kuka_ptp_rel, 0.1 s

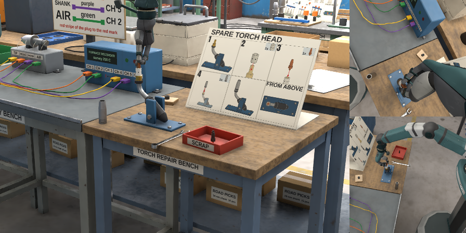R joints 23 67 59 53 -32, 609 -234 197, -60 -9 -80, 79 13 -60, 3, tips 12 35 123, 24 57 125, 6 48 122. Torso joints 835. Base. Camera -997 -1064 582, 87 38 -30, 40 -91 1

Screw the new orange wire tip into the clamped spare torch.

PTP_REL {A1 0.73, A2 -0.22, A3 0.46, A4 -0.17, A5 11.02}
GRIP(0.0)
